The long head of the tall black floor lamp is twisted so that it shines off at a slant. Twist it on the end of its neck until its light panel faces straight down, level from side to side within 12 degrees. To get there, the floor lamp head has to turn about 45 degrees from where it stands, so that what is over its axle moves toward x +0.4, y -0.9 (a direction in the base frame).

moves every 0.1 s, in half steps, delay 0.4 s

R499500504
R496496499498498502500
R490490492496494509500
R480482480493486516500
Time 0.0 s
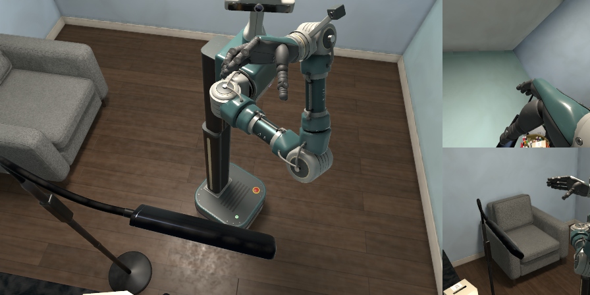C557 R517609359470511405411461524096t515488623i521606624m504606625r487607622l472604602e560687360

R471476469490480522500
R467474460485478526500
R467476456481478526500e459526470
R470482451478478523500e450538463
R471488449476478521500
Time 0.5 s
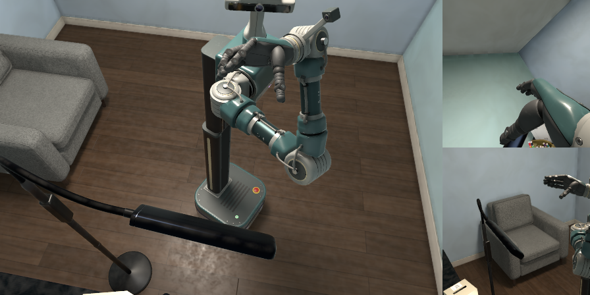C557 R514607355476505403413455519096t515488623i521606624m504606625r487607622l472604602e559688359

R477498446471482516500
R481508445466486513500
R489518445463490508500
R496526448462494504500
R507532452462500502500e465618519
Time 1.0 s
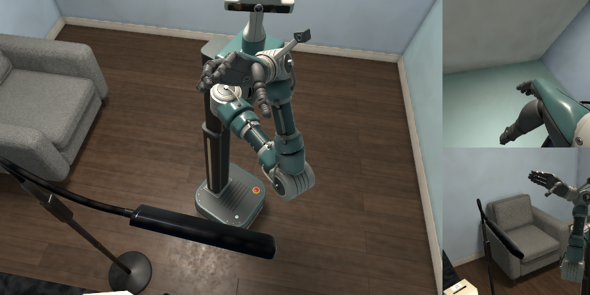C557 R507601341495484401421440513096t515488623i521606624m504606625r487607622l472604602e549695351

R514534458462506502500e493608536
R521536465464512505500e520592547
R529536472467518507500e550568557
R534532479474524511500e552548553
R540524486481526518500e514538530
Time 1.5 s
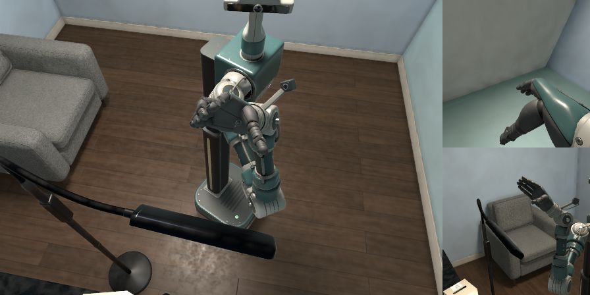C557 R506606327502453412423443529096t515488623i521606624m504606625r487607622l472604602e534722348

R536518495488526521500e464536505
R529512502492528522500e433532489
R524508507499530525500
R521506512505530525500
R521506514511526524500
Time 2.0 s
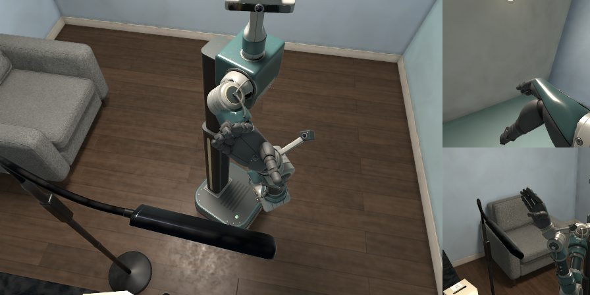C557 R515614320493434426438445555096t515488623i521606624m504606625r487607622l472604602e541739360

R517506515515524523500
R509506514517524521500
R503508516519524521500e645454571
R501512514520520520500e639436574
R498516511526518519500e602438561
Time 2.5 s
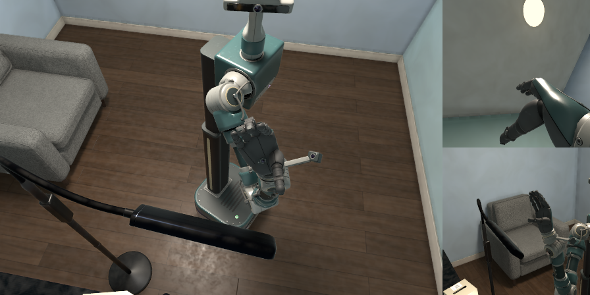C557 R521617321489434425466432565096t515488623i521606624m504606625r487607622l472604602e534745361

R491520506530518516500e566450544
R482524504531516514500e548458535
R480528502533514512500e536462527
R478530500536512507500e529464521
R473534497538510505500e523468514
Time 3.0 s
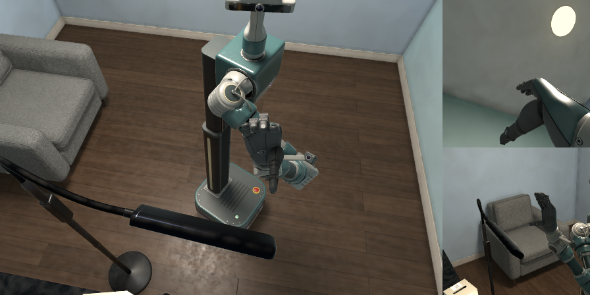C557 R521621323484448416492416554096t515488623i521606624m504606625r487607622l472604602e565734378

R469540496537510503500e514472507
R464544493537508501500e503482495
R462544491538508498500e497486484
R461546490538506496500e489488478
R461546488538506494500e484492471
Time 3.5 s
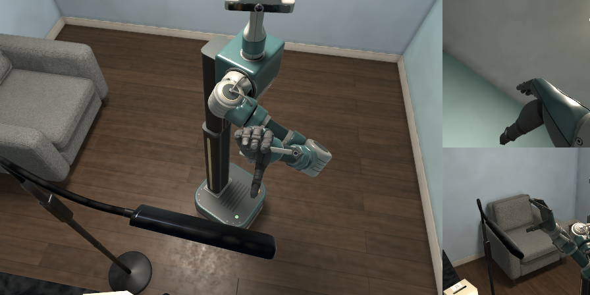C557 R515630321478474406504403526096t515488623i521606624m504606625r487607622l472604602e575723384

R461546488536506495500e479496466
R463542489534506495500e474496462
R468534492528504496500e477496466
R477524497520502498500e480498473
R488514500512502498500e487504484
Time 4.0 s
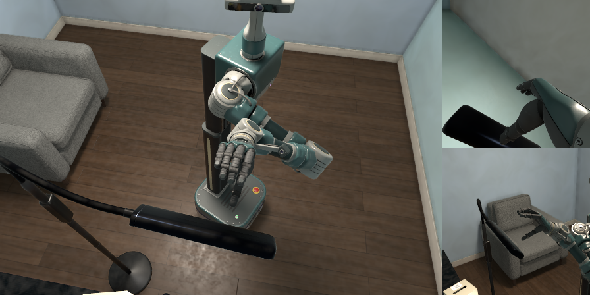C557 R506644317472507404502400492096t515488623i521606624m504606625r487607622l472604602e574720380

R495504503e490504492
Re495502497
hold
hold
hold
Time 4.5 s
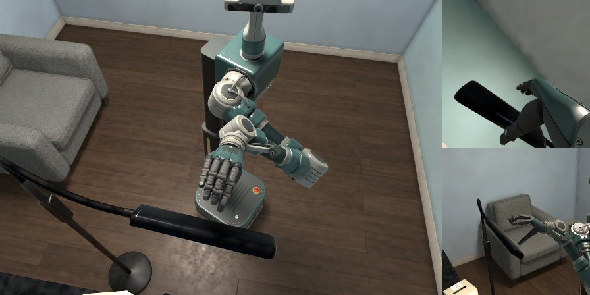C557 R499652315470526408499404473096t515488623i521606624m504606625r487607622l472604602e569719373

hold
R499498506
R500498508
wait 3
R494502491e479516486
R487506478e460534472
R479512466e444544464
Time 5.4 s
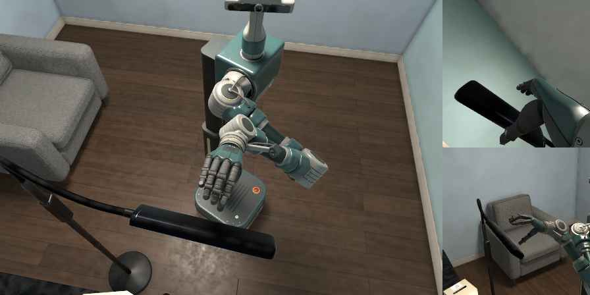C557 R499652315470526408499404473096t515488623i521606624m504606625r487607622l472604602e568719373

R478514460e440546467
R480512461e439546472
R483510467e447540478
R489506476e465526487
R493504485500500498500e482514493
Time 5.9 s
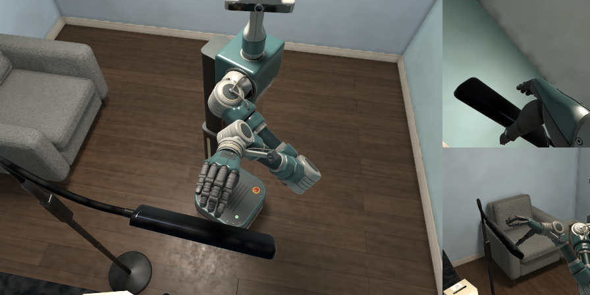C557 R497653310470526408499404473096t515488623i521606624m504606625r487607622l472604602e562725368

Re491506498
R498498502
hold
hold
Rt500502501i500498501m500497500r500497500l500498501
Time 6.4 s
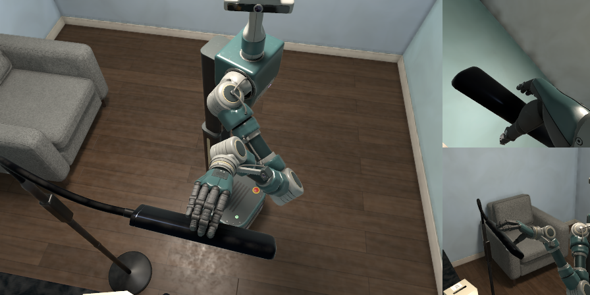C557 R493656301470526408499404473096t515488623i521606624m504606625r487607622l472604602e551733363

Rt500508501i500492501m500492500r500492500l500494503
Rt500511501i500489501m500488500r500488500l500492504
Rt500512500i500487500m500488500r500488500
Rt500512500i500489500m500488500r500488500l500495502
Rt500513500i500488500m500488500r500488500l501493503
Rt500513500i500488500m500488500r500488500l501488503
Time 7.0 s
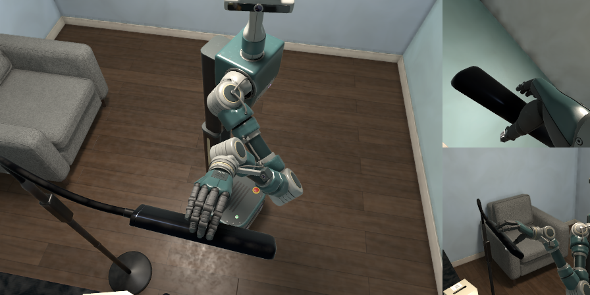C557 R493656301470526408498404473092t515493624i521599626m504601625r488601622l472600604e551733363

Rt500505500i500499500m500499500r500495500
Rt501517499i500493500m500499500
Rt502531495i500486499m500495499r500496500
Rt502537491i499481497m500491498
Rt502535492r500494499
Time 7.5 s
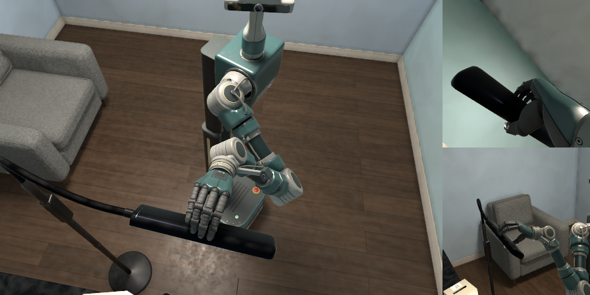C557 R493656301470526408498404473059t515509624i521583626m504583626r488582622l473586610e551733363

Rt502536491i499478497m500488498l500497500
Rt502535492
Ri500478497
Rt502534492
hold
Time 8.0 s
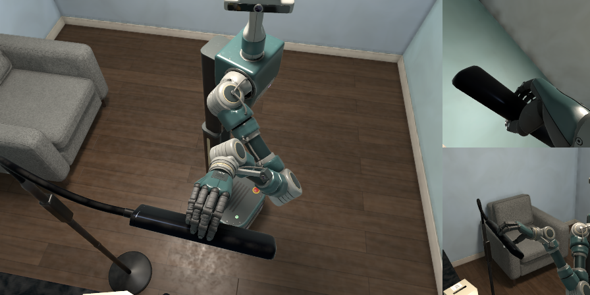C557 R493656301470525408499403474055t515514624i521584625m504584625r487583622l473583610e551734363

hold
R499494506t502533492i500479497m501489498
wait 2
R501496506t501532493i499480497m500490498
hold
R501496506506500499500t501531493i499481497
R501496506512500498500t501531494
R501494506523502493500t501530494i500481498
R501492506533502491500
R501490504539502490500
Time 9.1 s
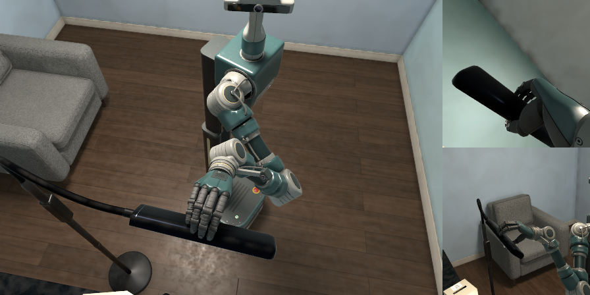C557 R493656301470525408499403474055t516514624i521583625m504584625r487583621l473580610e551734363

R501490504541502490500
R501490504541502490500
R501490504541502490500
R501490504541502490500
R501490504541502490500
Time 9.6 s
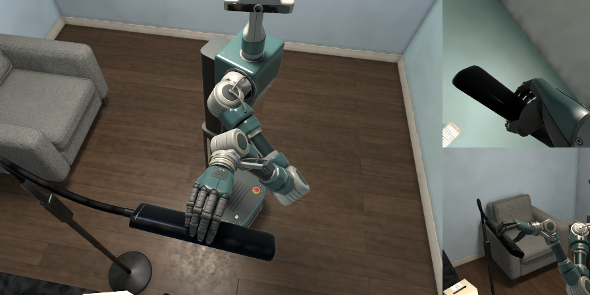C557 R493656301471543415495410456055t516513624i521583625m504583625r487582621l473580610e554721359

R501490504541502490500t500531493r501495500
R501490504541502490500
R501492506537502490500e491440494
R501492506527502494500
R501492506518502496500
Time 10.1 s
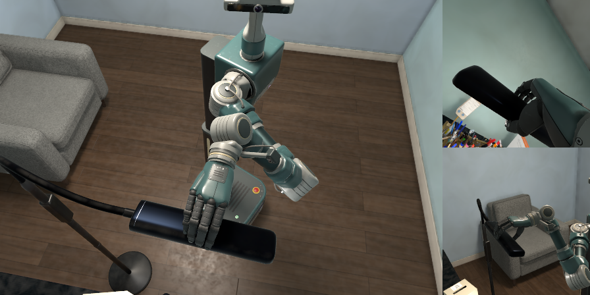C557 R493656301474571435487431429055t516513624i521584625m504584625r487582621l473580610e554702355

hold
hold
R499496504504500499500t500523496i500485498m500492499r500496500
Rt500508500i500495500m500497500r500499500
Rt500499500i500501500m500501500r500501500
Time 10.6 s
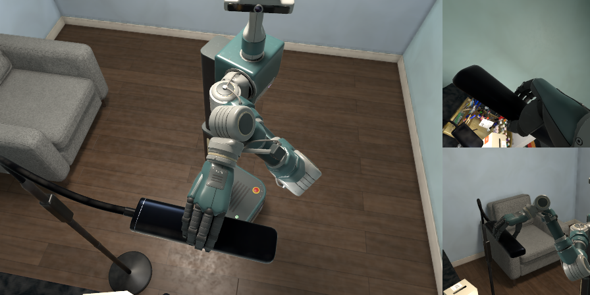C557 R494656301478587455483452414055t516514624i521584625m504584625r488583622l473580610e552690354

Rt500499500i500501500m500501500r500501500l500502500
Rt500499500i500502500m500502500r500502500l500503500
Rt500499500i500502500m500502500r500503500l500503500
Rt499494500i500505500m500505500r500506500l500507500
Rt499487500i500510500m500510500r500510500l500511498
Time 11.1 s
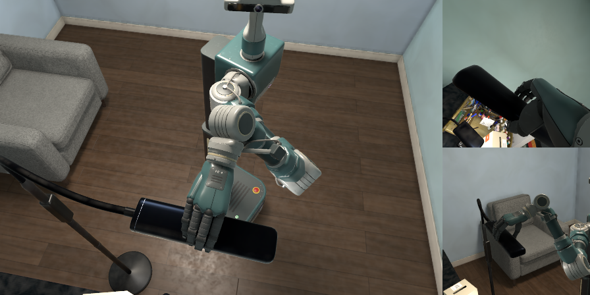C557 R493655301478587457482453414058t516512624i521585625m504585625r488584622l473580610e552690354

R501498504t499482500i500514500m500515500r500514500l499514495
Rt500484499i500512500m500515500r500512500l500512495
Rt500492499m500509500r500509499l499509496
Ri500502500m500503500
R499498506l500502499
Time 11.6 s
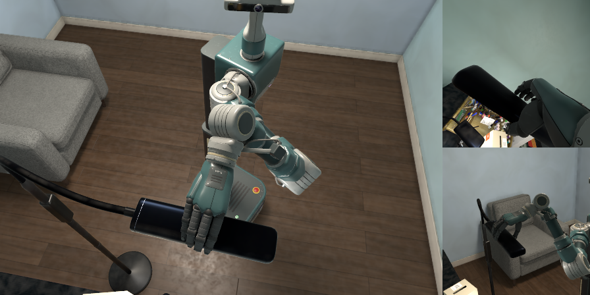C557 R493655302478588457482454413072t515504624i521592626m504591625r487591622l473590609e552689354

R502488510498500500500r500501500
R506478517494500501500
R512464528492500502500
R514452538490500502500
R516444548486500503500
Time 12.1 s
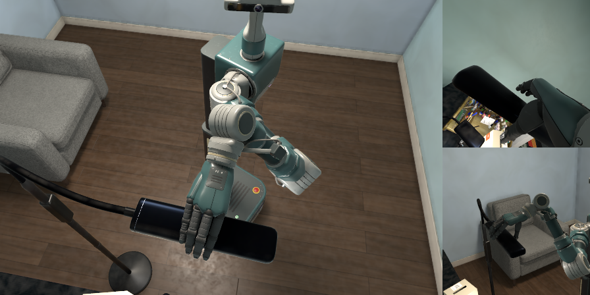C557 R494655302478588458482454413096t515489623i521603625m504605626r487604621l472603603e552689354

R519440553484498503500
R522440557482498504500
R522444557484500503500
R515456546488500502500
R510468531492500502500
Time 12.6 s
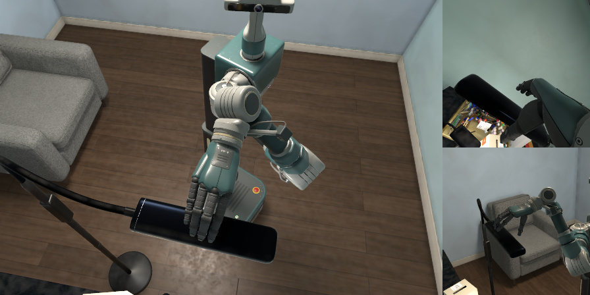C557 R496646308477584451483447417096t515489623i521604625m504605626r487605621l472603603e554684356

R503484516
R501494506498500500500
hold
hold
hold
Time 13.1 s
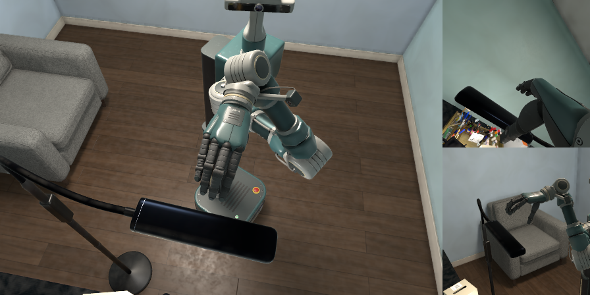C557 R501633319475577441485437424096t515489623i521604625m504605626r487605621l472603603e557678360

hold
R499500506
hold
R499500504
R499500504
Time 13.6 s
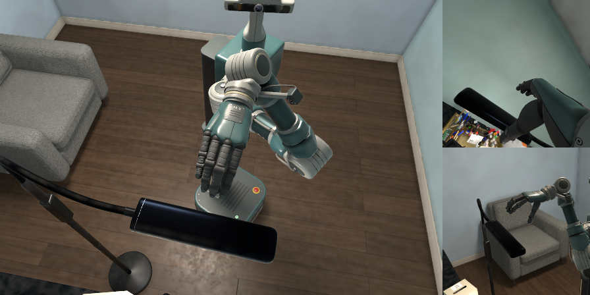C557 R501632319475577441485436424096t515489623i521604625m504605626r487605621l472603603e557678360

hold
hold
hold
hold
hold
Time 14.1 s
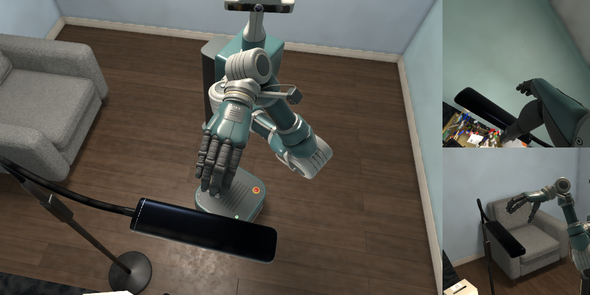C557 R501633320475577441485436424096t515489623i521604625m504605626r487605621l472603603e557678360

done
